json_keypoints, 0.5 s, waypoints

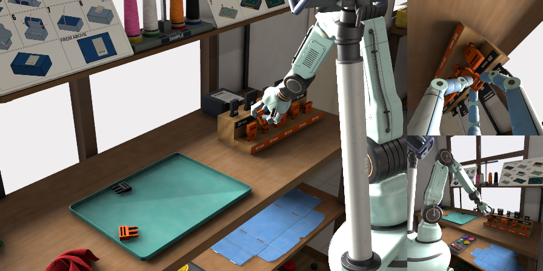R 448 -165 137, 65 -20 -73, 75 4 66, 21, tips 0 -14 143, 20 8 145, -19 7 146. Base. Camera -492 1137 879, 61 -65 -46, -73 -68 -1
{"arm": {"points": [369.1, -141.5, 225.0, 432.3, -166.3, 123.9, 462.9, -164.6, 150.9], "thumb": [0.0, -13.6, 143.2], "index": [20.3, 7.6, 145.5], "middle": [-18.9, 6.7, 145.6]}, "base": [0.0, 0.0, 0.000]}

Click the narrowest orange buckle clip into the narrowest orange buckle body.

{"arm": {"points": [362.1, -217.0, 168.0, 460.6, -226.4, 98.8, 473.2, -226.7, 121.7], "thumb": [0.0, -13.0, 143.4], "index": [9.9, 5.6, 141.6], "middle": [-8.2, 5.2, 141.7]}, "base": [-0.1, 0.2, 0.000]}
